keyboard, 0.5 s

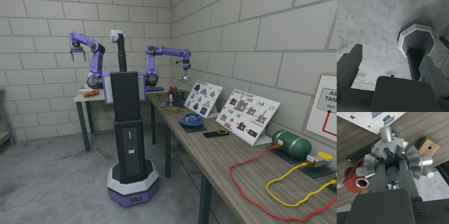R 168 231 1678, 0 100 0, -3 0 -100, 21. L -857 71 1685, 0 100 0, 96 0 27, 94. Base. Camera 556, 0 34 94, 100 1 0

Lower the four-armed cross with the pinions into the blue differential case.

R> s4 x21
